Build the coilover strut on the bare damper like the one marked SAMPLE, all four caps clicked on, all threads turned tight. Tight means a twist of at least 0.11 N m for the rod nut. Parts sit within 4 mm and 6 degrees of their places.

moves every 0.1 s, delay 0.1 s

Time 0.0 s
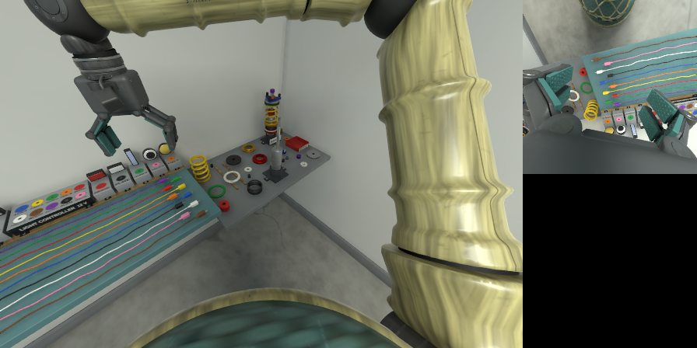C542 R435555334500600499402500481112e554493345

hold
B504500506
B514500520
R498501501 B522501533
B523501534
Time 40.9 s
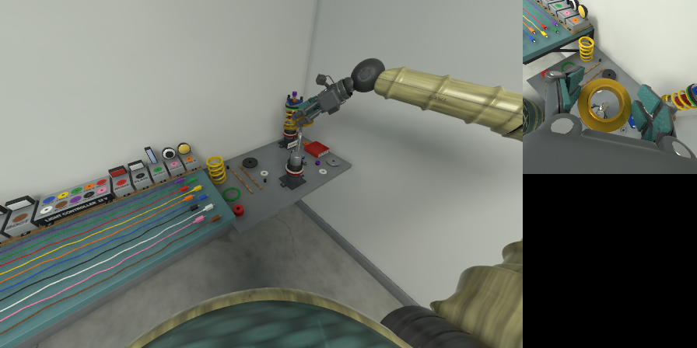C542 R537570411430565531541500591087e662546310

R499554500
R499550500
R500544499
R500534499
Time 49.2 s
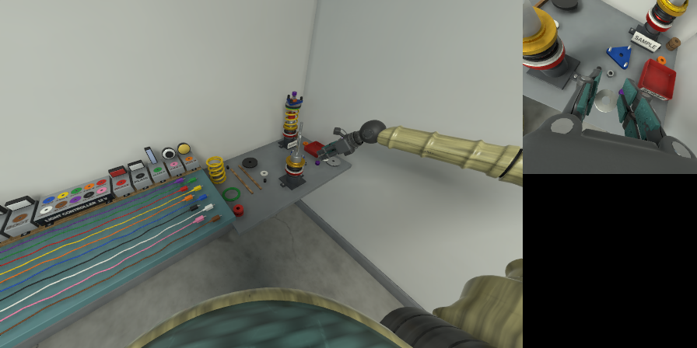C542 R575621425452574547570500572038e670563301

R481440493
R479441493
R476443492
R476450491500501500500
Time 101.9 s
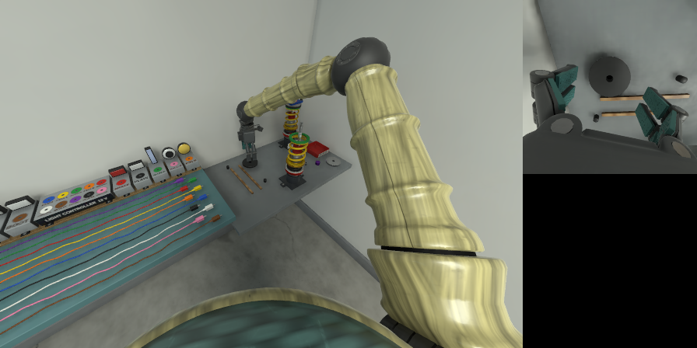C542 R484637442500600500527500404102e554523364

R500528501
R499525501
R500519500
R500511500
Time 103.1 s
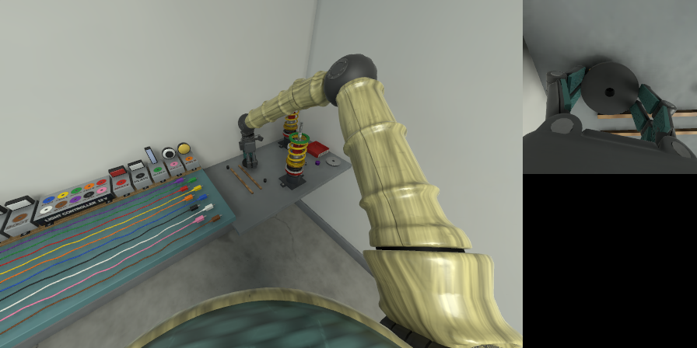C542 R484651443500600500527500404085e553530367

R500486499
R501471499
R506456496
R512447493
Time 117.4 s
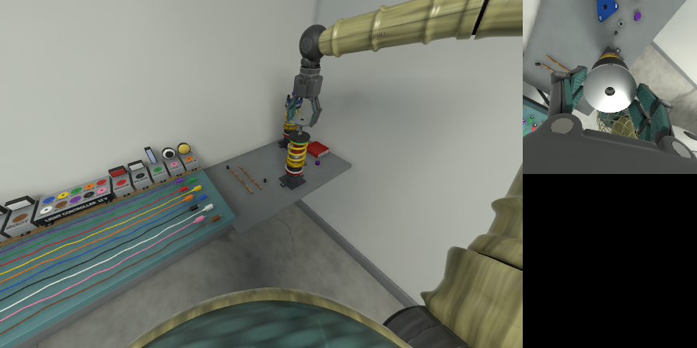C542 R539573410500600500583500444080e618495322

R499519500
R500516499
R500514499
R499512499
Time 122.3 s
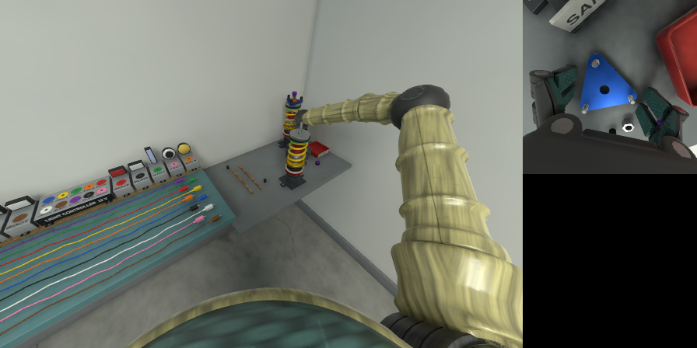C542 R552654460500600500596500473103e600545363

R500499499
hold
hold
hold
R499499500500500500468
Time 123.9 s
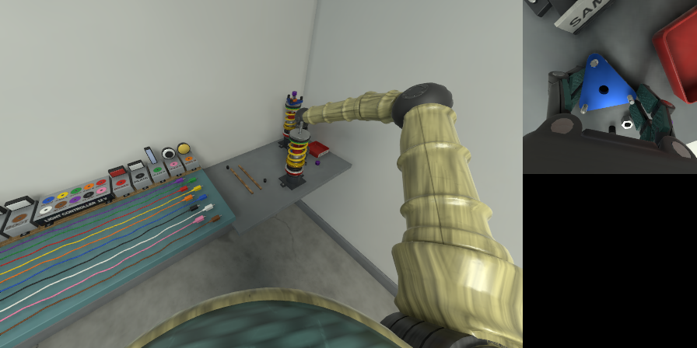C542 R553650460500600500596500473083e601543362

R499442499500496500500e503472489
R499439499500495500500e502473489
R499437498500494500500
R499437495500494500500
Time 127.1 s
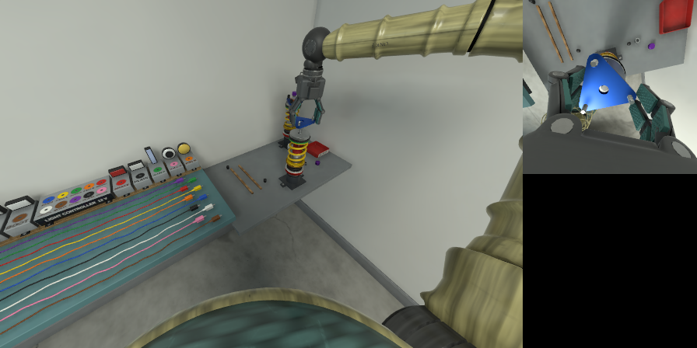C542 R541576410500600500600500510083e625503325

R500519500
R499513499
R499510499
R499507499
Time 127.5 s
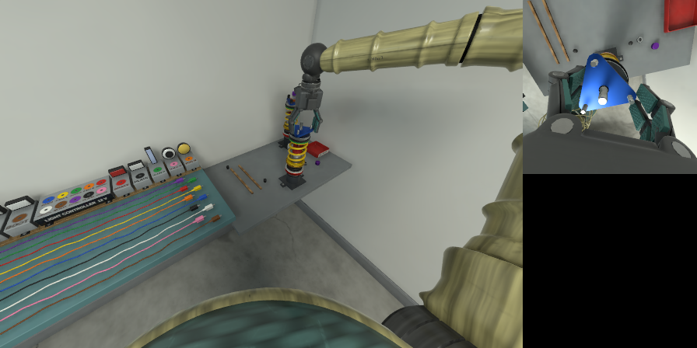C542 R541584410500600500600500510083e625506327

hold
R499501499
hold
hold
R499501499500499500512
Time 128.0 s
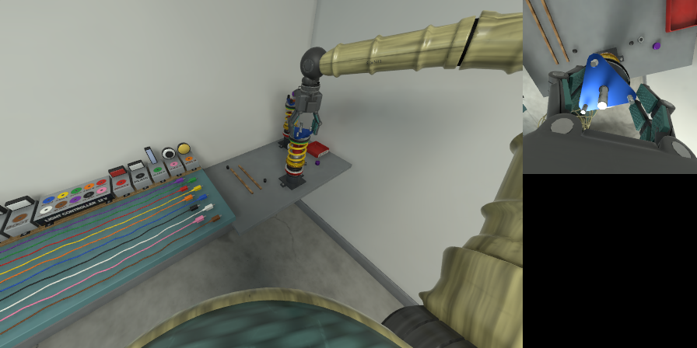C542 R541586410500600500600500510083e625507327

hold
hold
R500500500
R500495500
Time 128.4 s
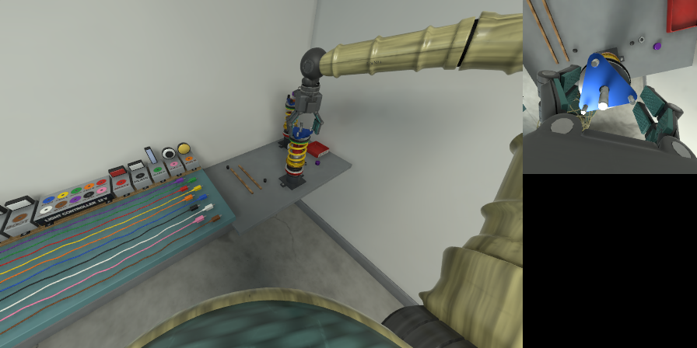C542 R541586410500600500599500511095e626507328

R500486500
R499477500
R499471499
R499472499
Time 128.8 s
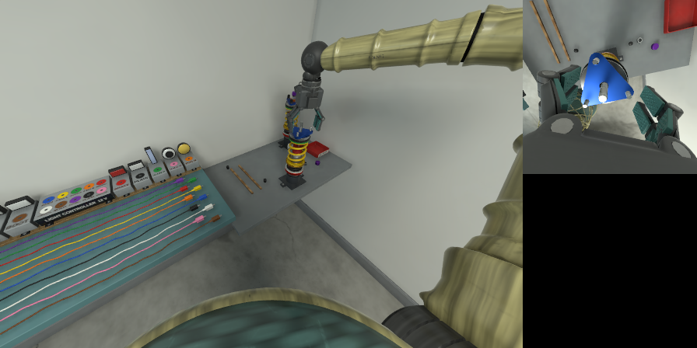C542 R541581410500600500599500511095e625505326

R500479500
R500487500
hold
hold
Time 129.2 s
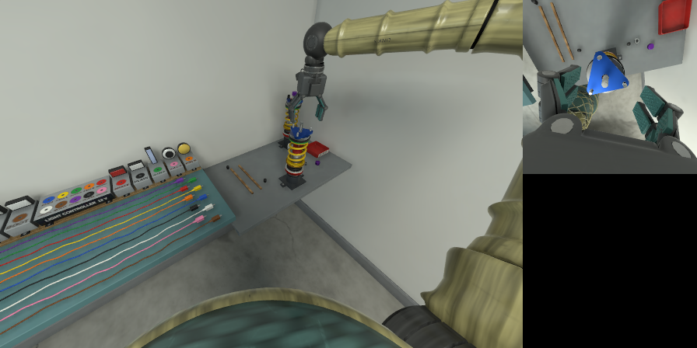C542 R541572410500600500599500511095e625502324

hold
R511493496500500500460
R524485491501499500460
R537477486502498500460
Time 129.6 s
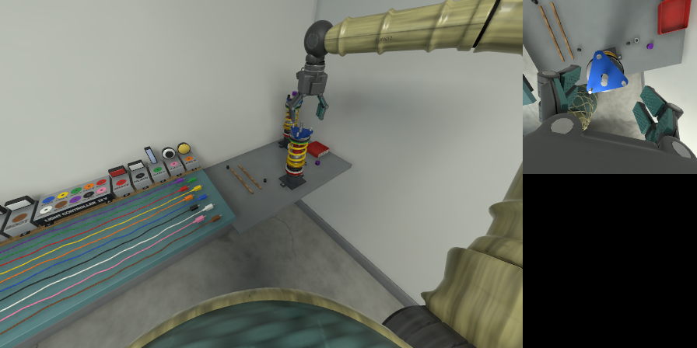C542 R543570410500600500599500511093e626502323

R545473484502498500474
R548471483501498500500
R550470482501498500500
R551469485502497499500
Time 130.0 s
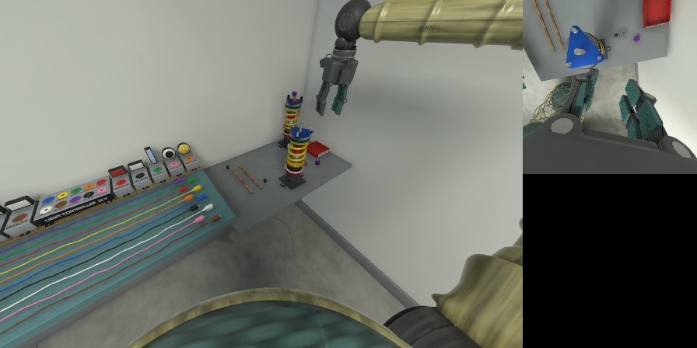C542 R562559403499600503599501514048e640506310

R551470489502497499500
R551472500502497499500
R551475514502497499500
R544482529501497500500
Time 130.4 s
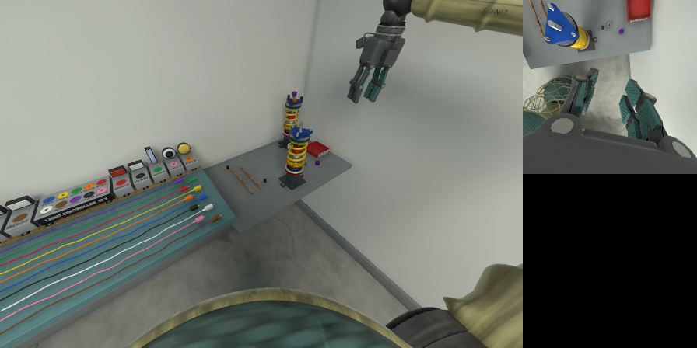C542 R584546400498600507598501519048e652512299

R535488539502497500500
R524494537502497499500
R514497530
R508498525502499499500
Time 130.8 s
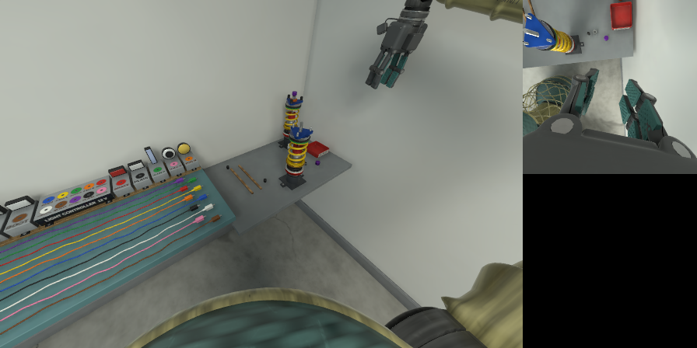C542 R600541413497600509597501523048e651513302

R506500525502499499500
R508505535502498499500
R508511547502498500500
R504520553502497500500
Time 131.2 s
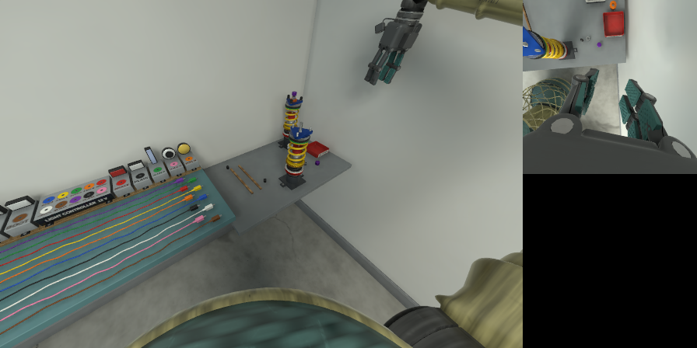C542 R604541424497599511597500525048e645511310

R499527553503497500500
R492535548504497500500
R486542542504497500500
R481546535503497500500
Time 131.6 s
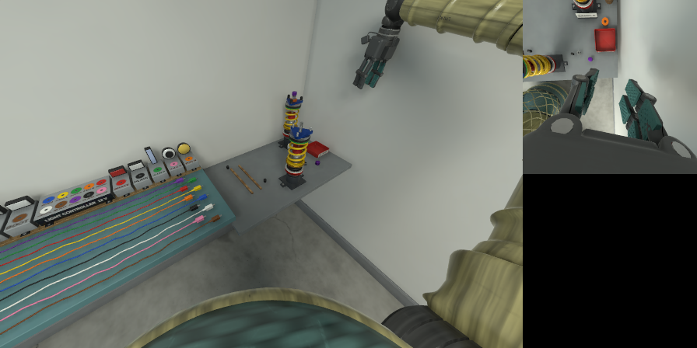C542 R605553449495599513596500529048e634514325

R478548531503497501500
R476548530503497501500
R476548529503497501500
R475549529503497501500
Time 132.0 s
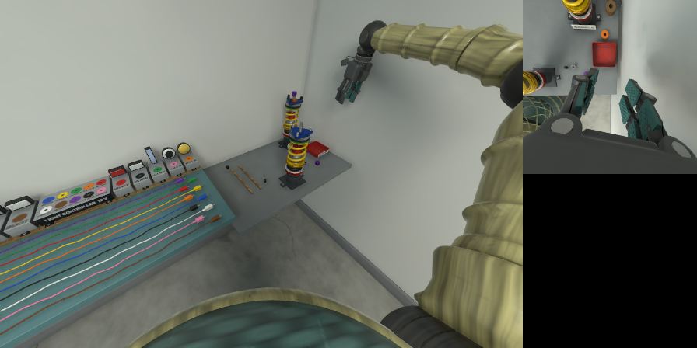C542 R598571462494599516594500533048e627522337

R476550529503497500500
R477549529503498500500
R476549529503498501500
R475549528503497501500
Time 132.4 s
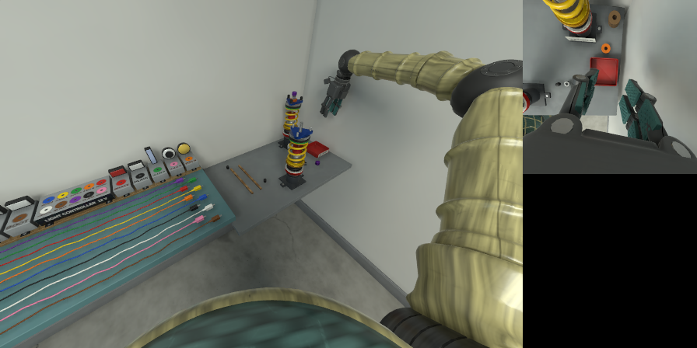C542 R587595476493598519593500537048e618531349

R476550528502497501500
R476549529502497501500
R477549528503497501500
R481545522
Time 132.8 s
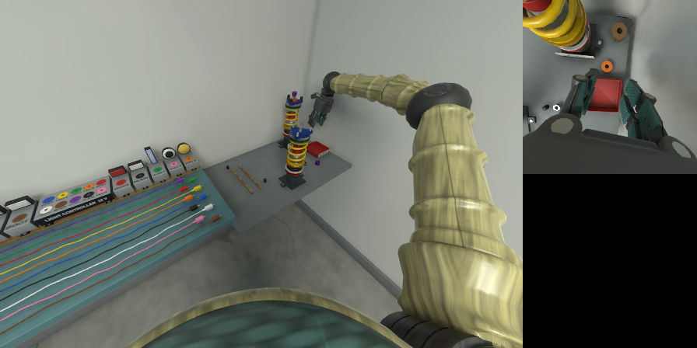C542 R577617489490597521591500541048e606545360

R487540514502499500500
R493529507
R497518502
R499508500
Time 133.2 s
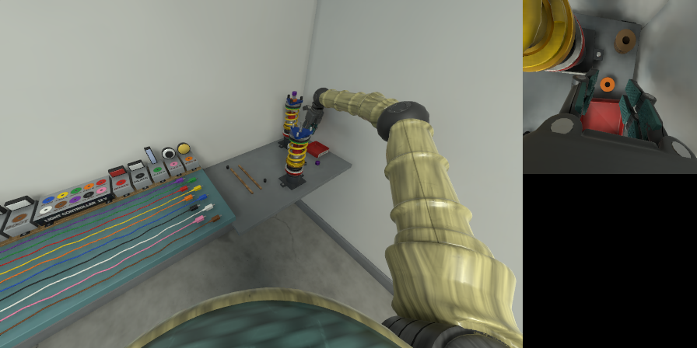C542 R572633496489597523590500543048e598557366

hold
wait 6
R499499499
hold
hold
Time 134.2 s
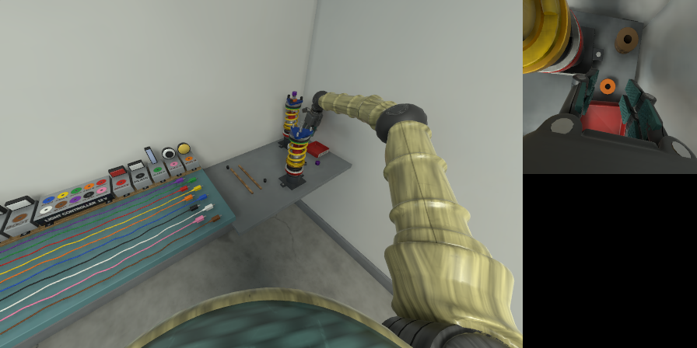C542 R571636496489597523590500543048e598558366

R499510503
R498521506
R497528505
R499526503
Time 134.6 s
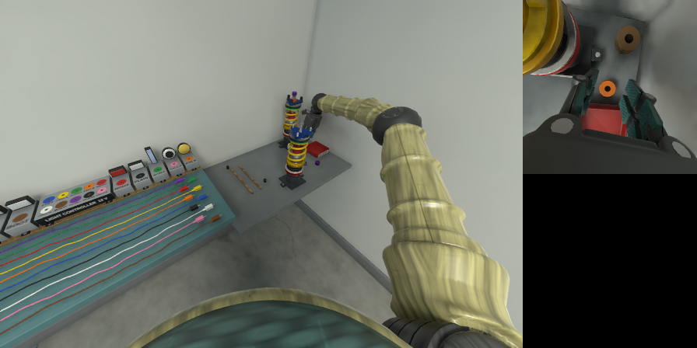C542 R571639497489597523590500543048e596561368

R499519501
R499511500
R499505500
hold
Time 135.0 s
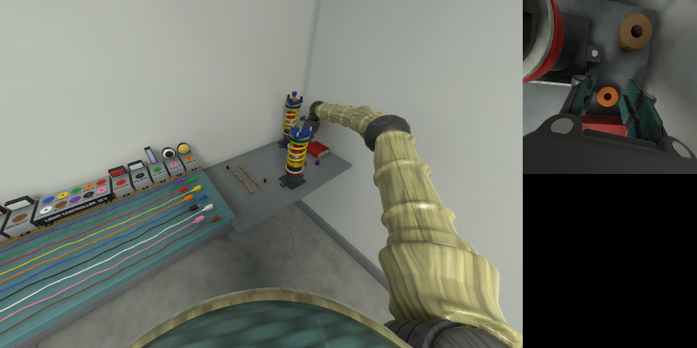C542 R570650498489597523590500543048e593567369

hold
R499499499500500501475
hold
R500499500
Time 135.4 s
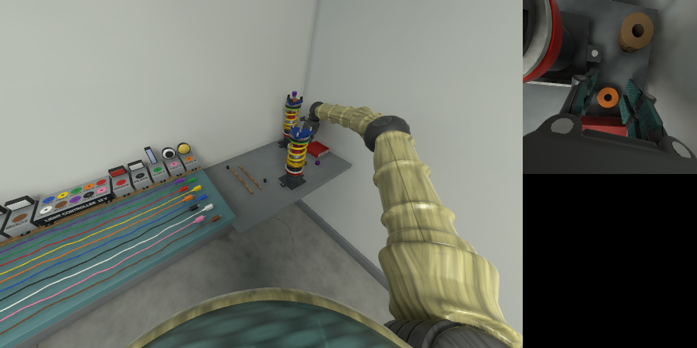C542 R570651498489597523590500543047e594567369

hold
R499497500
R500485499
R501470497
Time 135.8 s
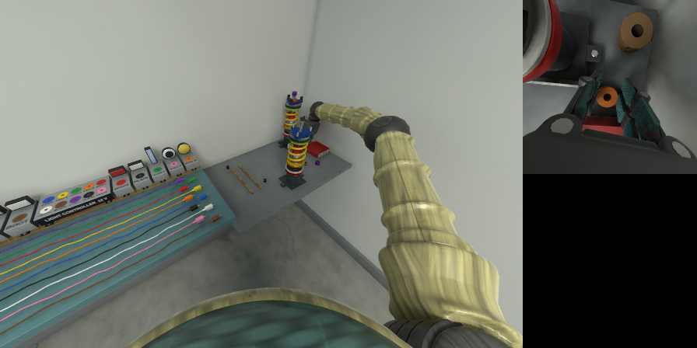C542 R571650498488597523590501543034e594567369

R505455492500499499500e512469492
R509447487e519464487
R513442483500498500500e525463483
R515442479e527463481
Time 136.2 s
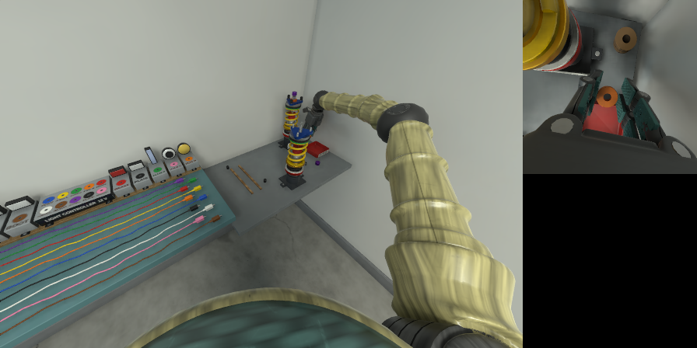C542 R573633495489597524590499544034e600555365

R514442476499498500500
R511444472499497500500
R505447467
R500451461499498500500
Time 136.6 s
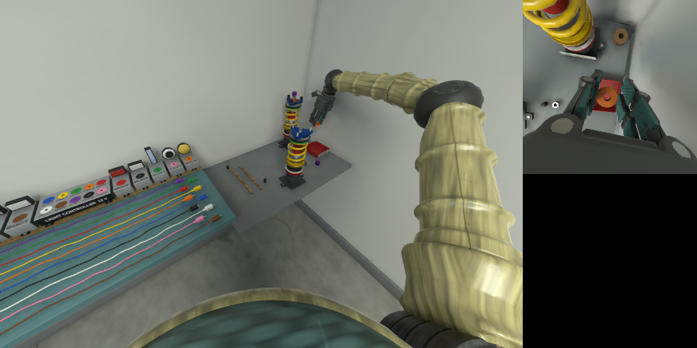C542 R578608485488596524588499547034e612539355

R494456455499497500500
R489462450499497500500
R484469447499498501500
R480474445499498501500
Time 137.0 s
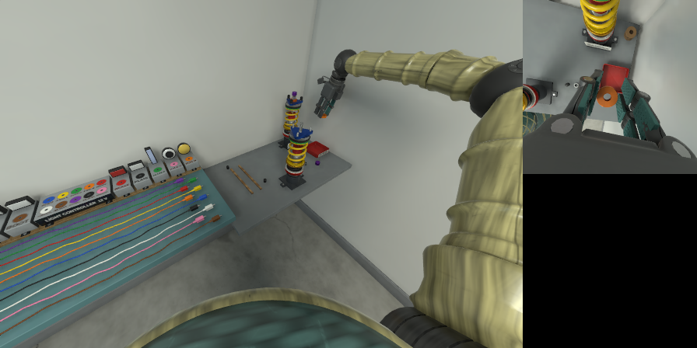C542 R576589466487596524587499550034e626527341

R479476444498498500500
R478477445498498500500
R476477445499497500500
R475478446499497500500
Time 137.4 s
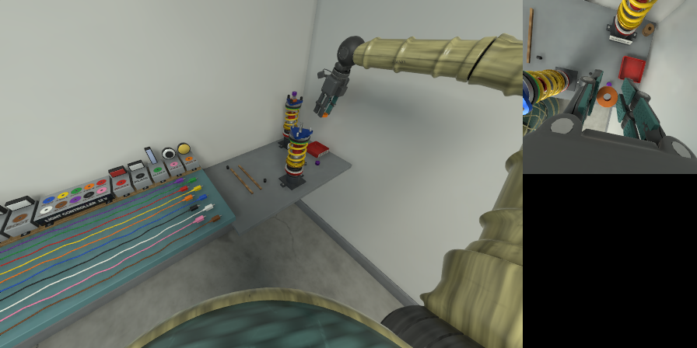C542 R567578442486596523585499552034e638520326

R470478449
R464479453498498500500
R457482464499497500500
R453487476499497500500
